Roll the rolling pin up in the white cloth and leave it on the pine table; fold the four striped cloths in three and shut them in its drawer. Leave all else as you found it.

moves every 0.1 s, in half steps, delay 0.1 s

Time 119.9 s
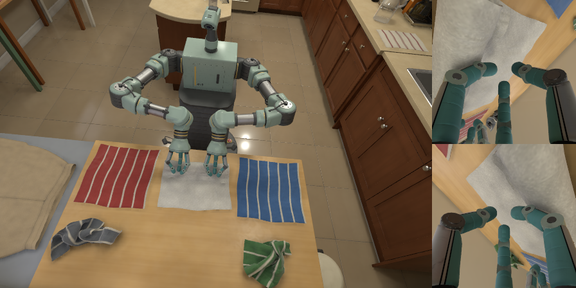C555 R476729375495574433589533531023t500480646i517510646m483510647e413678437 L516730374495575434584467456024t500521647i517490647m483490647e588678424

R500500532 L503498530
R502500534i504503502 L502498532
R502502534 L502500532i504498501
R502502534 L502500532
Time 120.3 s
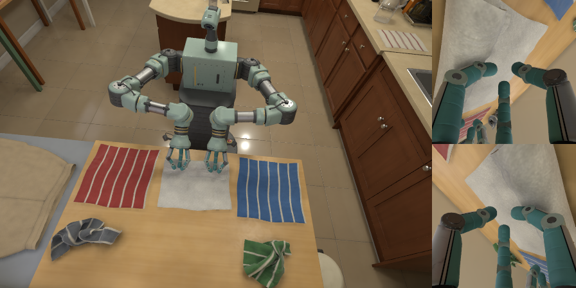C555 R476729380495574433589533531023t500480646i517510646m483510647e412677438 L517729379495575434584467456023t500521647i517490647m483490647e589677424

R502502532 L502500532
R500502532e500492502 L500500532
R500502532 L500502532i506497502
R500500532 L500502532e500494500
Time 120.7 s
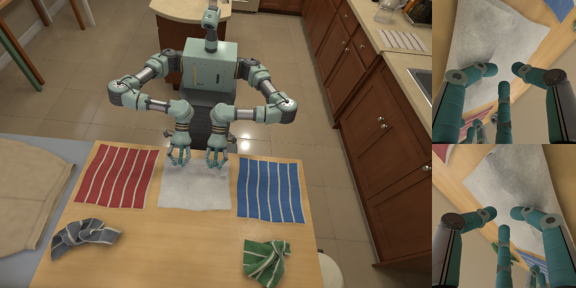C555 R476729385495574433589533531022t500480646i516509646m483510647e411676439 L517729383495575434584467456023t500521647i516491646m483490647e589676425

R502500532 L500500532e496484502
R502500532 L502500532e500484502
R501502530i505504501 L503500528e494478503
R501502524 L502500522i506497502e498484502
